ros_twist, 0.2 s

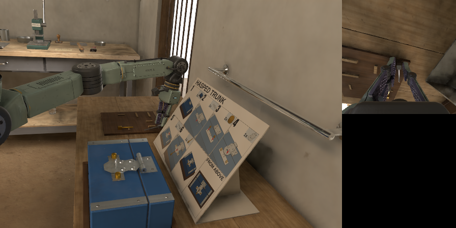R 780 339 839, -19 -5 -98, 25 -97 0, 18. Base. Camera 463 -650 1298, 31 87 -38, 95 -30 10

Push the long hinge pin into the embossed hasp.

twist: {linear: {x: 0.004, y: 0.000, z: -0.017}, angular: {x: 0.00, y: 0.00, z: 0.00}}
gripper: {position: 0.018}
cmd_vel: {linear: {x: 0.000, y: 0.000}, angular: {z: 0.00}}
